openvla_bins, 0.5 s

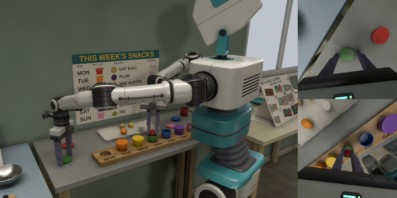R 18 166 1338, -5 98 18, 98 8 -19, 28. L -381 268 1188, -2 95 30, 20 -29 94, 75. Base. Camera 633, 2 -95 -30

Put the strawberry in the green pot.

128 128 128 128 128 128 81 128 129 129 128 128 128 101 128 128 128
